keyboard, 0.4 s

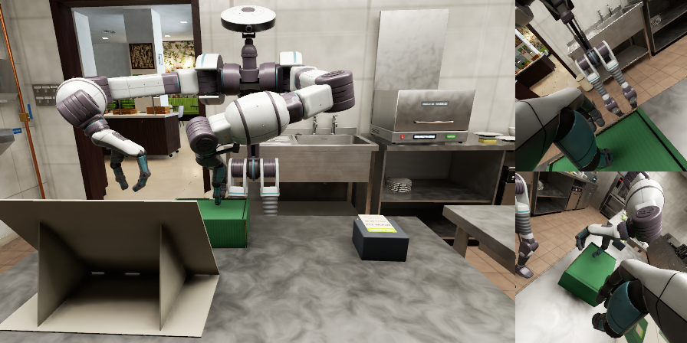R -388 262 818, -3 100 -4, 100 3 -3, 20, tips 22 38 153, 30 78 155, 6 79 155. L -138 343 917, 0 100 -3, -3 -3 -100, 46, tips 23 -25 153, 29 -92 155, 5 -92 154. Base. Camera 453, 0 27 96, 100 1 0

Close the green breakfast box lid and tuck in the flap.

R> r1 w1 L> r1 thumb -1 0 0 index 0 1 0
